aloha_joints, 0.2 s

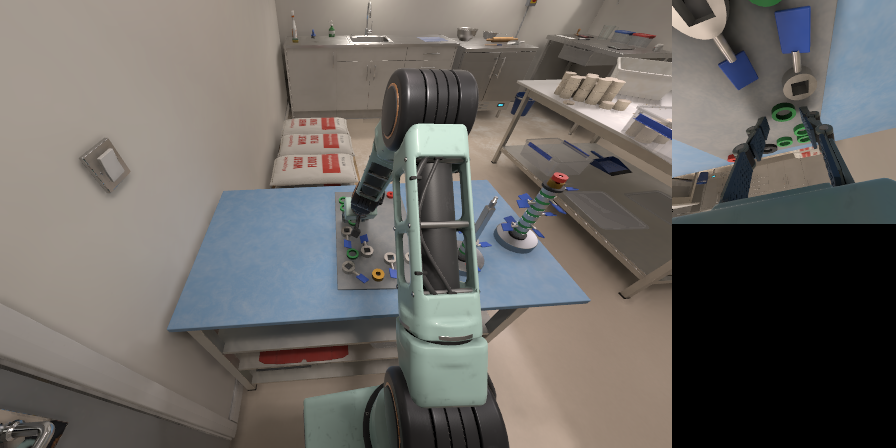R joints 7 42 4 109 25 -6 -26, 654 -45 43, 57 -5 -82, 8 100 0, 53. Torso joints 341. Base. Camera 1 123 680, 70 -10 -71, -15 -99 0
[0.122, 0.730, 0.068, 1.904, 0.437, -0.109, -0.452, 0.39, 0.341, 0.000, 0.000, 0.000]

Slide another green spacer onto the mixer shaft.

[0.127, 0.755, 0.074, 1.883, 0.433, -0.116, -0.452, 0.39, 0.341, 0.000, 0.000, 0.000]
